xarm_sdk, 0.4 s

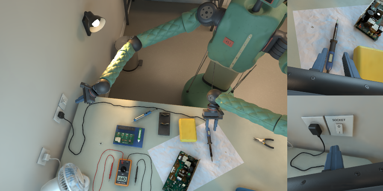R 977 -627 174, 65 -57 -50, -65 -76 0, 0. L 629 135 87, 59 39 -71, 55 -84 0, 38. Base. Camera 1157 41 1257, -36 -29 -89, -58 82 -3
right.set_servo_cartesian([977.4, -626.9, 174.3, 179.8, -60.0, -40.6])
right.set_gripper_position(0)
left.set_servo_cartesian([628.7, 135.3, 86.8, -179.9, -45.0, 33.2])
left.set_gripper_position(292)
base.move(0.0, 0.0, 0.0)

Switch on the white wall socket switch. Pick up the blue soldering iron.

right.set_servo_cartesian([981.0, -632.5, 171.6, 179.8, -59.9, -40.6])
right.set_gripper_position(2)
left.set_servo_cartesian([631.3, 138.6, 80.7, -179.9, -45.0, 33.2])
